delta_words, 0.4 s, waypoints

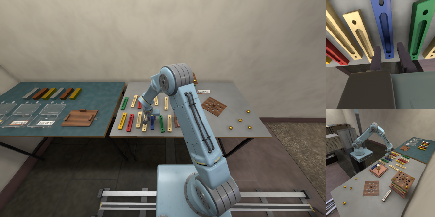R -101 660 479, 0 100 0, 100 0 7, 33. Base. Camera 711, 0 75 66, 100 0 0

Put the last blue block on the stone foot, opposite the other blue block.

R down 33 away 7 B500501500
